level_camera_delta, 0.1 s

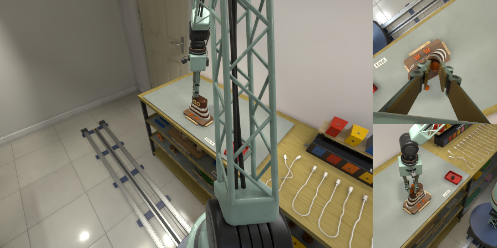R 57 544 864, 0 100 0, -5 0 100, 22. Camera 727, 0 68 73, 100 0 0

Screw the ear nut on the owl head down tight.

R500500500500499500514
